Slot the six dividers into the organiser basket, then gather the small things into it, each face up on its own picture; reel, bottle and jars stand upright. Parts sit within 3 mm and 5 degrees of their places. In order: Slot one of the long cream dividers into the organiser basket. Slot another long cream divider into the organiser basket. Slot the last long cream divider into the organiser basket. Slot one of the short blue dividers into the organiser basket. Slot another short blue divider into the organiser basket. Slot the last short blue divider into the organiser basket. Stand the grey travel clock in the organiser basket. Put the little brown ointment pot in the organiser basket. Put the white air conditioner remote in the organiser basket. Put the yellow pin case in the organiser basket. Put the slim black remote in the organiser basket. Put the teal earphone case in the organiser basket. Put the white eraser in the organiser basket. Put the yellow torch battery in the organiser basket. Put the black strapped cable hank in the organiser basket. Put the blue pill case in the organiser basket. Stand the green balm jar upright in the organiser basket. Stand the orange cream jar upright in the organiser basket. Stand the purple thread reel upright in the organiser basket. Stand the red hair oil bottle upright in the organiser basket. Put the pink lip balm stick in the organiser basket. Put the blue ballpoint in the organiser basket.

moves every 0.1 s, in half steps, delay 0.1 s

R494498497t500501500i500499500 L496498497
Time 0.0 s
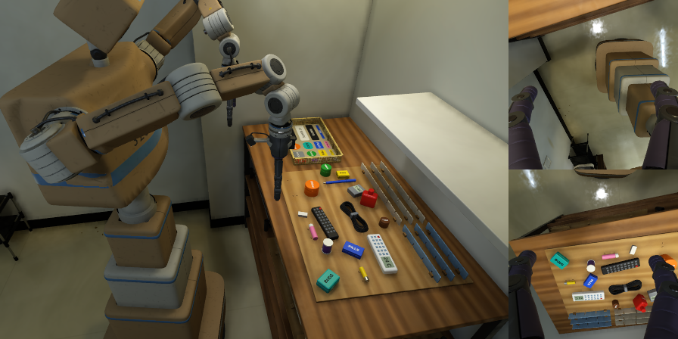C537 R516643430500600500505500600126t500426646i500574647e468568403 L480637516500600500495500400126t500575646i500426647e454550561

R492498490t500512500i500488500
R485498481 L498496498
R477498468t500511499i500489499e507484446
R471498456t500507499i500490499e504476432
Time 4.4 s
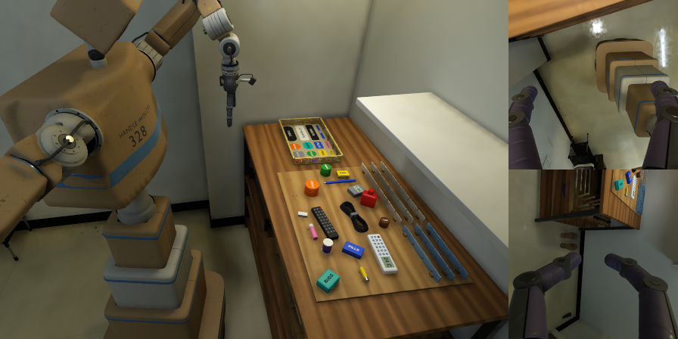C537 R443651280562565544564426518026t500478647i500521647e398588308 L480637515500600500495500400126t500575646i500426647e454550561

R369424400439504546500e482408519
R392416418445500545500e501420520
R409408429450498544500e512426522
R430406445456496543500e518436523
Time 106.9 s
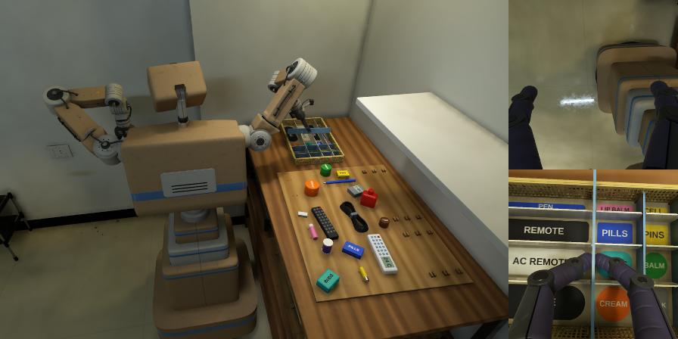C537 R567702600552585507512500401000t500493645i500506646e545614552 L357715566500600500598500518126t500575646i500426647e311639539

hold
hold
hold
R500500500
R502502500500502500500
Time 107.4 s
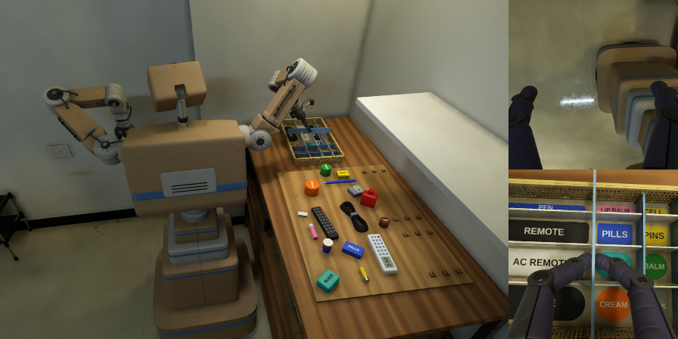C537 R567702600552585507512500401000t500493645i500506646e545614552 L357715566500600500598500518126t500575646i500426647e311639539

R500504500498504500500
R500504498
R500504498
R500506498
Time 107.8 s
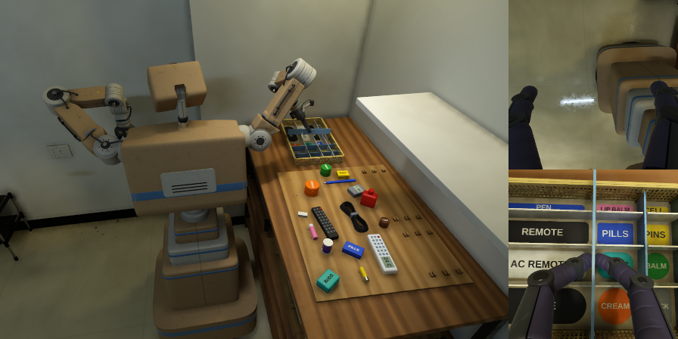C537 R568704601552585505511499401000t500493645i500506646e544615554 L356715566500600500598500518126t500575646i500426647e311639539

R500506498
R502504498
R504504499500500498500
R502506498501500496500
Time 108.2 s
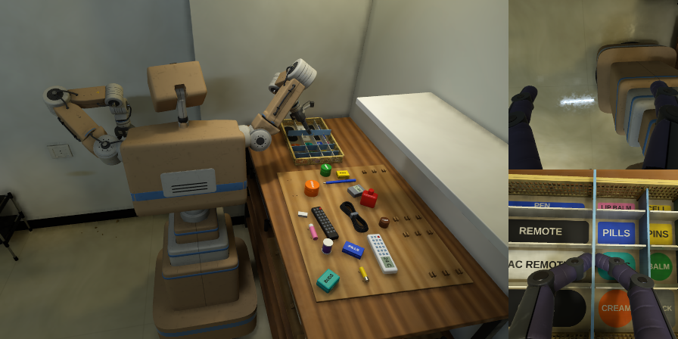C537 R568705601552585505511499401000t500493645i500506646e545616554 L356715566500600500598500518126t500575646i500426647e311639539

R498508498501500494500
R496508497501500494500
R498508498
R499508496502500498500
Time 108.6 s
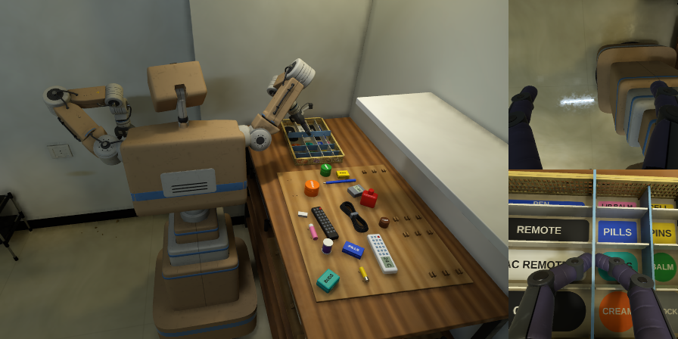C537 R568708601556583505511499401000t500493645i500506646e544616557 L356715566500600500598500518126t500575646i500426647e311639539

R499510496
R498508498
R498508498
R498508498
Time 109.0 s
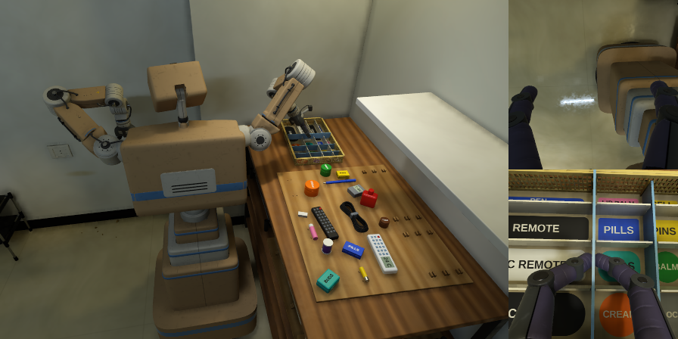C537 R568710601556583506511500401000t500493645i500506646e544617558 L357715566500600500598500518126t500575646i500426647e311639539

R498508498
R500508498
R500508498
R498506498
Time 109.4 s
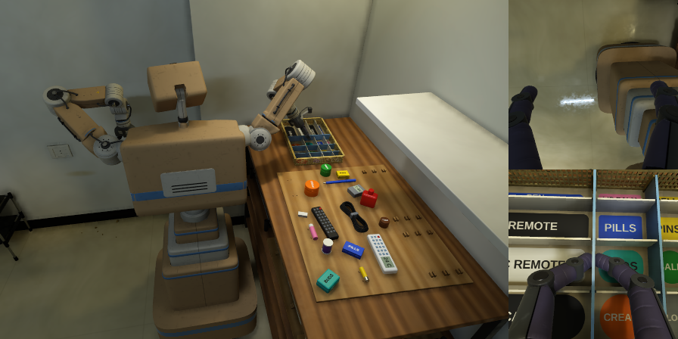C537 R568712600556583506511500401000t500493645i500506646e545619560 L356715566500600500598500518126t500575646i500426647e311639539

R498506498
R500506498
R500506498
hold
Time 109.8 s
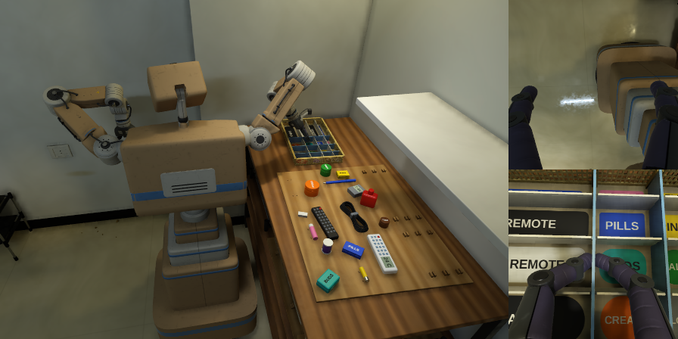C537 R568714601556583506511500401000t500493645i500506646e545620561 L356715566500600500598500518126t500575646i500426647e311639539

R500498498
hold
hold
R498498498
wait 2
Rt500516491i500472483
Rt500506497i500489495
Rt500499500i500501500
Rt500497500i500503500
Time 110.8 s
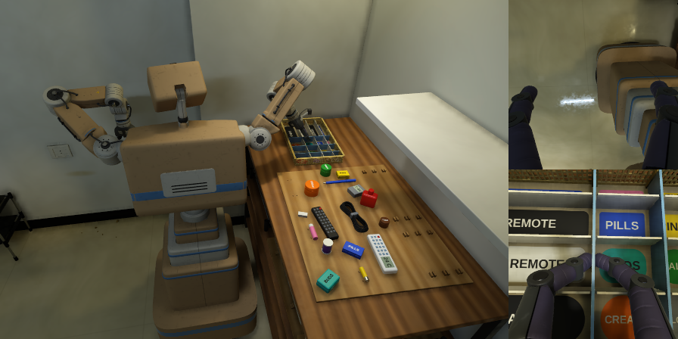C537 R568714601556583506511500401000t500493645i500507646e545620561 L356715566500600500598500518126t500575646i500426647e311639539

hold
hold
R500496498
R500484498
R500470498t500501500
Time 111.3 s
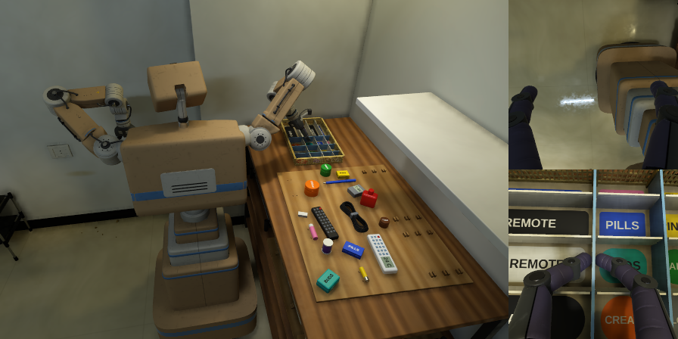C537 R568715601556583506511500401003t500490645i500510646e545620561 L357715566500600500598500518126t500575646i500426647e311639539

R498462498t500500501i500501500
R498464498t500499500
R500476500t500498501i500502501
hold
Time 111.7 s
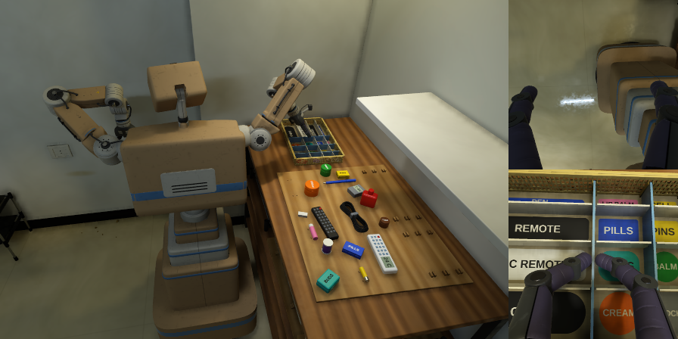C537 R568708601556583506511500401003t500490645i500510646e544617557 L356715566500600500598500518126t500575646i500426647e311639539

Rt500498501
Ri500501500
R499496496t500495500i500505500
R501488494498500500500t500484500i500516500
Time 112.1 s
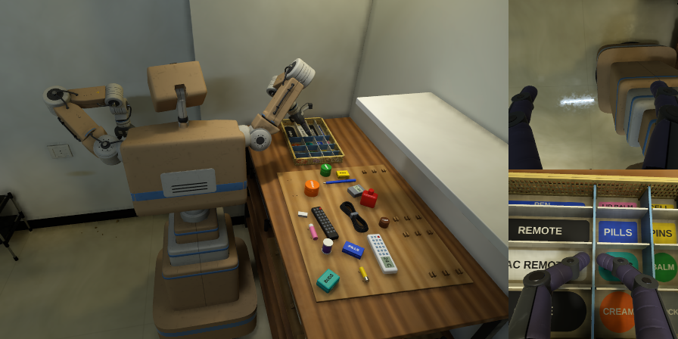C537 R568707601556583506511500401007t500488646i500512647e544616557 L357715566500600500598500518126t500575646i500426647e311639539

R503478492498500502500t500475500i500528500
R511472482494498509500t500473500i500528500
R520472465491498517500
R534476445485498526500
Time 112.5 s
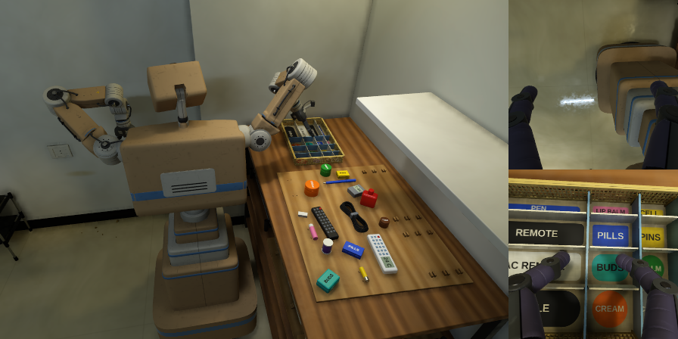C537 R570703598552585504512497401060t500461646i500538647e545615553 L356715566500600500598500518126t500575646i500426647e311639539

R545478427478498535500
R551484418474500542500i500501500e520504453
R554486412474502544500e502496476
R555488408476502545500
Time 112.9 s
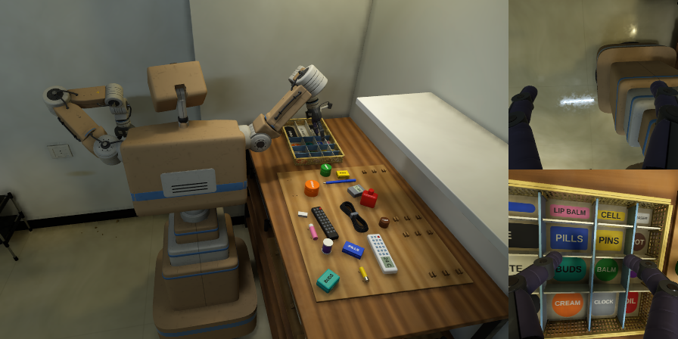C537 R579700582526596489515484402071t500456646i500543647e552616539 L357715566500600500598500518126t500575646i500426647e311639539

R553494408478502543500e499506526
R551498405481502539500e496508546
R544498408486500536500
R540500408490500533500
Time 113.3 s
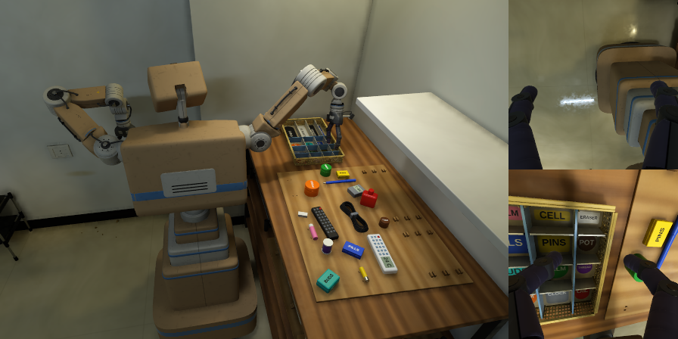C537 R591699562495596474520475405071t500456646i500543647e552617542 L357715566500600500598500518126t500575646i500426647e311639539

R536502409493500531500
R532504410497498528500
R529508406499496526500
R525510401504494525500
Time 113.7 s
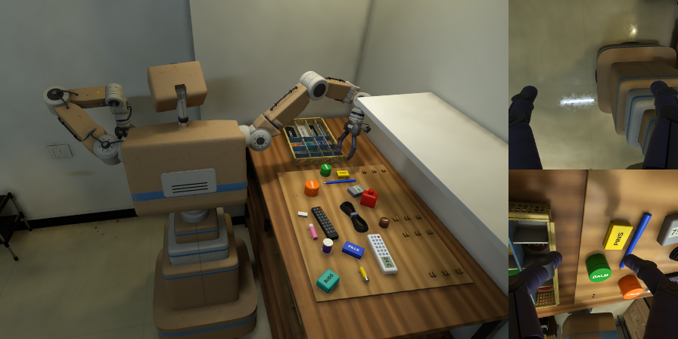C537 R598700542473592470526477406071t500456646i500543647e557625551 L357715566500600500598500518126t500575646i500426647e311639539

R524512397506494523500
R521512402508494522500
R520514408509492520500e536542456
R516512418509492516500e531538453
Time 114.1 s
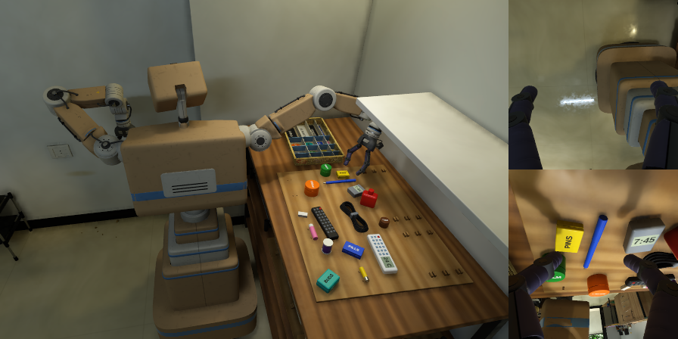C537 R604703521458587473534488407071t500456646i500543647e566636547 L357715566500600500598500518126t500575646i500426647e311639539

R512510429508492514500e527538452
R512508443506494511500e520534457
R510504455505496509500e514530464
R506502465503496507500
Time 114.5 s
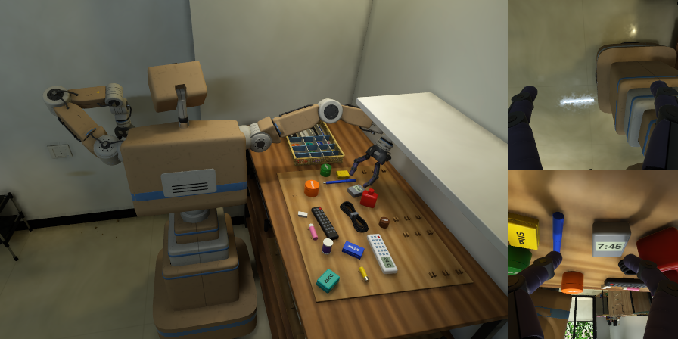C537 R607706508450583476539497408071t500456646i500543647e572644536 L357715566500600500598500518126t500575646i500426647e311639539

R504502474
R502506486502498502500
R499508492
R499506496
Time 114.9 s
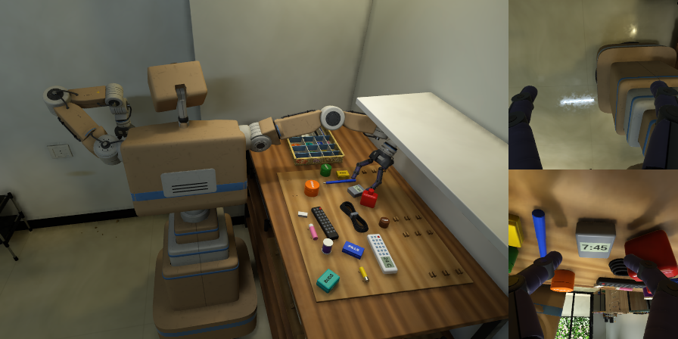C537 R608707503447582477541500409071t500456646i500543647e574649531 L357715566500600500598500518126t500575646i500426647e311639539

hold
R498498498
hold
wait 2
R498510498t500505500i500495500
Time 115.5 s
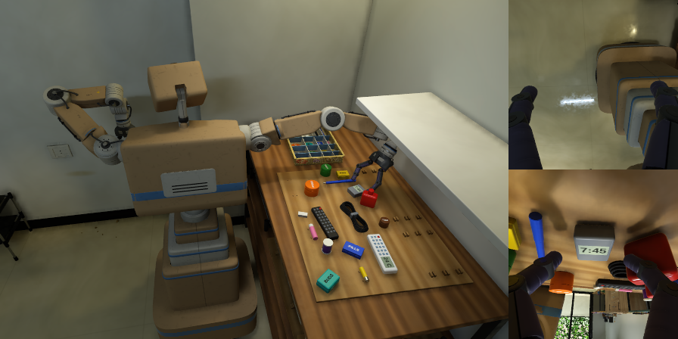C537 R608708503447582476541500409071t500456646i500543647e574650531 L357715566500600500598500518126t500575646i500426647e311639539

R496522497
R496522497500502500500t500505500i500495500
R498514498t500505500i500495500
R498508498t500505500i500495500
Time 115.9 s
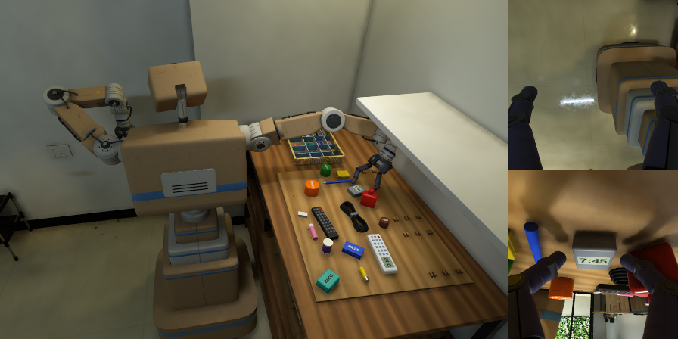C537 R608713503447582477540500408061t500461646i500539647e575651531 L357715566500600500598500518126t500575646i500426647e311639539

Rt500505500i500495500
Rt500505500i500495500
Rt500505500i500495500
Rt500505500i500495500
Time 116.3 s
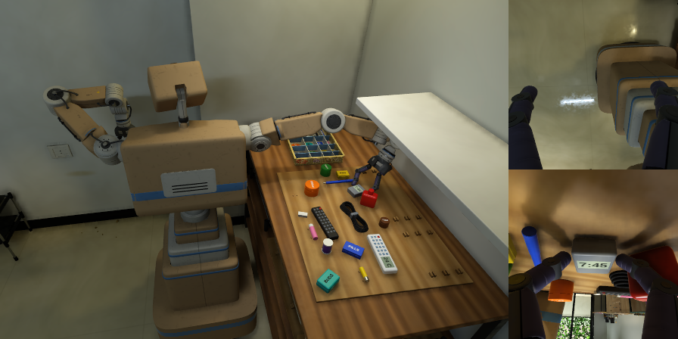C537 R608713503447582477540500408051t500466646i500534647e575652531 L357715566500600500598500518126t500575646i500426647e311639539

Rt500505500i500495500
Rt500501500i500498500
Rt500507498i500489497
R498494498t500513496i500479494
R498482500t500517495i500474492
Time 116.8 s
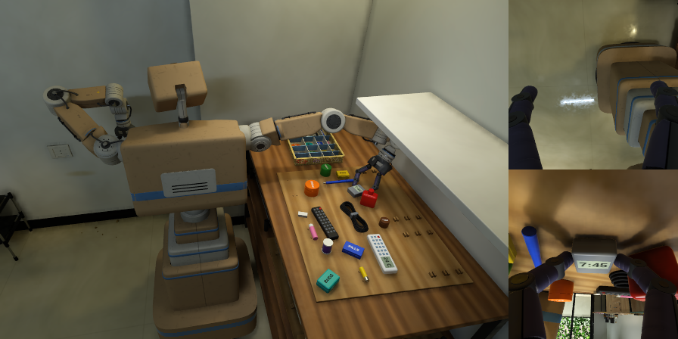C537 R608713503447582477540500408044t500470646i500530647e575652531 L357715566500600500598500518126t500575646i500426647e311639539

R497470504500500498500
R495468515t500517495i500474492
R495472530498502498500
R492476547499506496500i500475492
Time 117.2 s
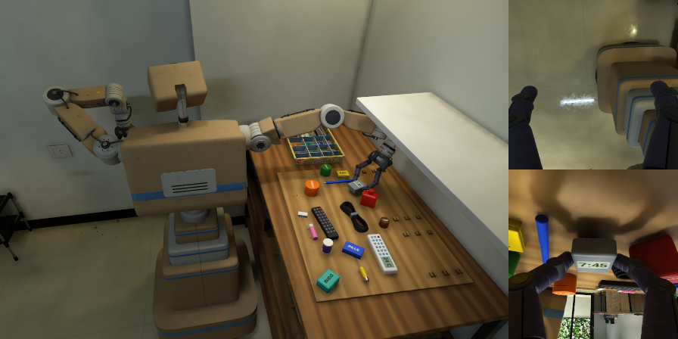C537 R607708506448582477540499408042t500471646i500530646e574648532 L357715566500600500598500518126t500575646i500426647e311639539

R488474567499508492500
R485472589500508490500
R480472602500510490500
R480472612500510490500
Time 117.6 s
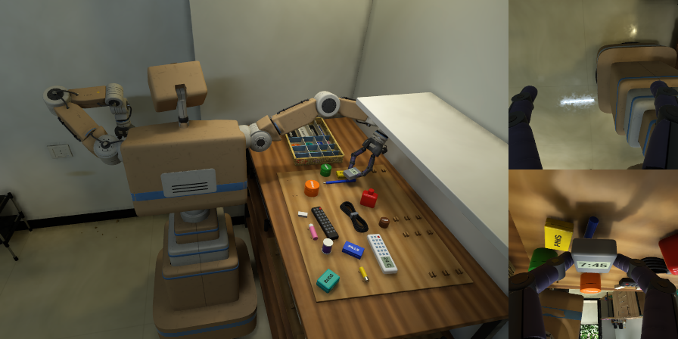C537 R605703522452585478535495407042t500471646i500530646e569639540 L357715566500600500598500518126t500575646i500426647e311639539

R480474614502510488500
R478476616502512486500
R471474617502512486500
R465476608502512486500
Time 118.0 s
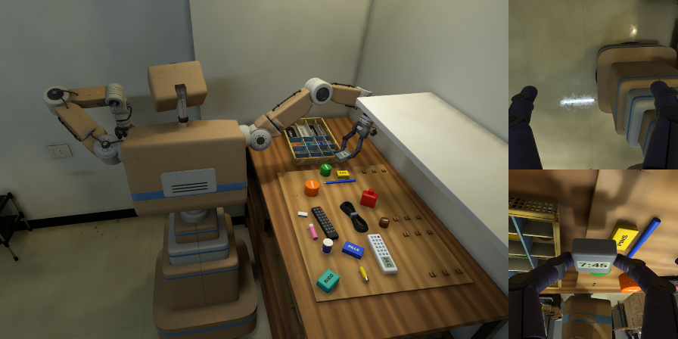C537 R600699548459589481528492404042t500471646i500530646e561630549 L357715566500600500598500518126t500575646i500426647e311639539

R457478596505510485500
R450480579507508483500
R444482565507508481500
R441484545507508483500
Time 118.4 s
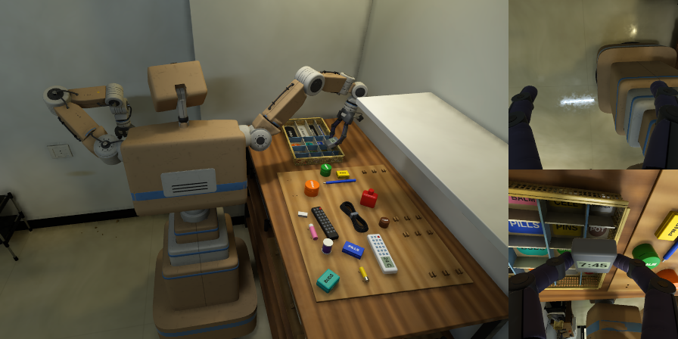C537 R591696566468593484522491403042t500471646i500530646e553621552 L357715566500600500598500518126t500575646i500426647e311639539

R438488528507506483500
R433492513507504483500e491474425
R429492500507502483500e507490412
R428494494507502483500e515504411
